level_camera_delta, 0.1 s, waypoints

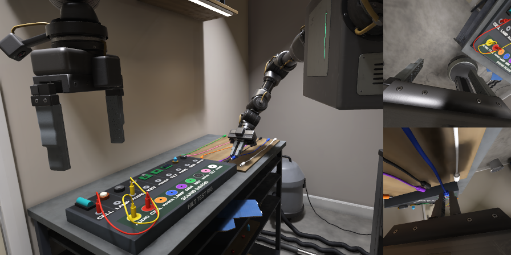R 163 309 967, -46 58 -68, 82 -2 -58, 11. L -138 80 320, 0 100 0, 25 0 97, 110. Base. Camera 364, -1 19 98, 100 5 0

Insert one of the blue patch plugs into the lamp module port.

R498471498497507494489 L500500500 B500500500
